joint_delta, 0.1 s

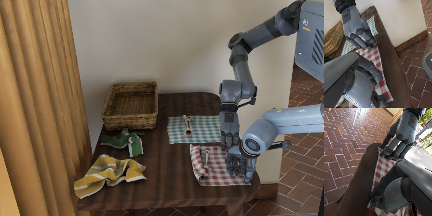R joints 42 49 -82 121 41 -40 10, 385 21 17, 1 -1 -100, 21 98 -1, 0, tips 15 36 125, 24 47 124, 6 49 125, -13 48 121. L joints 25 81 -62 128 82 -33 -37, 385 191 22, 0 1 -100, -21 98 1, 30, tips 17 -24 124, 26 -70 125, 6 -70 125, -15 -70 121. Torso joints 660. Base. Camera 646 1064 648, -1 -92 -40, -100 3 -4

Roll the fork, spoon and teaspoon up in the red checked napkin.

R497498498492500507496501t503525490i499490496m500493496r499501500 L500494498493500500497501t500500500i500500501m500500500r500500500 B500500500
